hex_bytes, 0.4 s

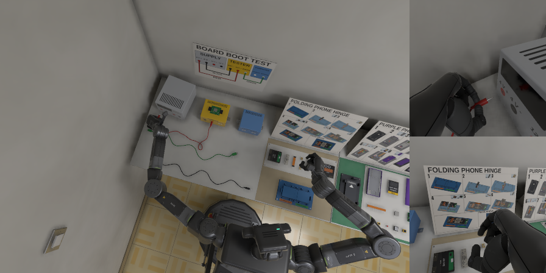R 520 1197 197, -34 87 35, 72 0 69, 9, tips 18 30 106, 18 64 108, 6 43 74, -10 40 66, -21 39 60. L -287 1388 494, 20 87 46, 91 0 -41, 0, tips 18 -36 106, 19 -55 108, 7 -45 62, -10 -43 55, -22 -42 50. Base. Camera 1416, 0 97 26, 100 0 0

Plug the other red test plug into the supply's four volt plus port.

800800800800800800E7580080080080080080080080080080080080080080080081D7E680C804740802FEB800800800800800800800800800800800800800800800800800800
